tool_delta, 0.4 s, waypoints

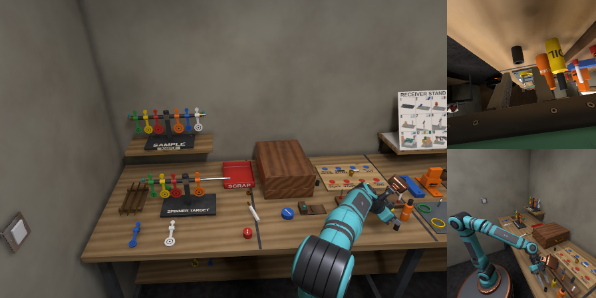R 675 878 848, 76 64 6, -8 0 100, 34. Base. Camera 939, -2 52 86, 100 4 0

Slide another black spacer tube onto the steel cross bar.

R521498541 B500500500
